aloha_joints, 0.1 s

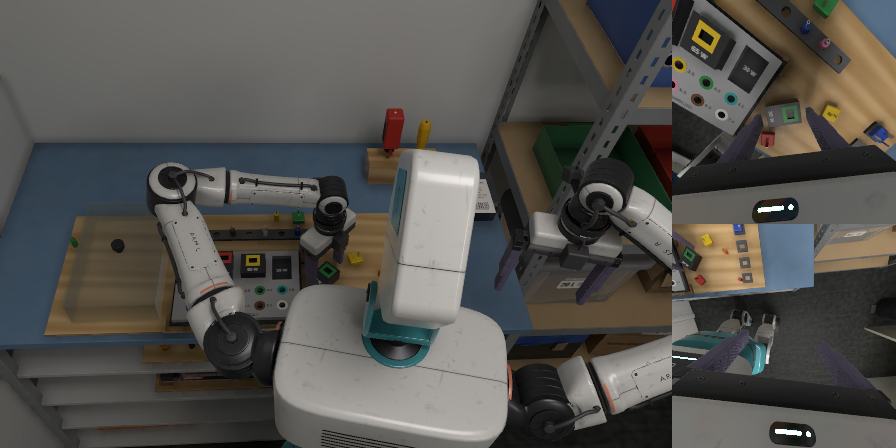R joints 153 57 -98 119 -36 112 -110, 240 -240 1213, 0 0 -100, 0 -100 0, 128. L joints 103 40 -106 115 96 -79 -48, 400 148 922, 0 0 -100, 85 -53 0, 80. Torso joints 358. Base. Camera -352 70 2030, 62 5 -78, 16 -98 7
[1.803, 0.693, -1.849, 2.009, 1.676, -1.380, -0.843, 0.63, 2.673, 1.003, -1.703, 2.071, -0.630, 1.951, -1.920, 1.00, 0.358, 0.000, 0.000, 0.000]

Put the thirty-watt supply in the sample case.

[1.788, 0.693, -1.856, 2.009, 1.659, -1.368, -0.840, 0.63, 2.673, 1.003, -1.703, 2.071, -0.630, 1.951, -1.920, 1.00, 0.358, 0.000, 0.000, 0.000]
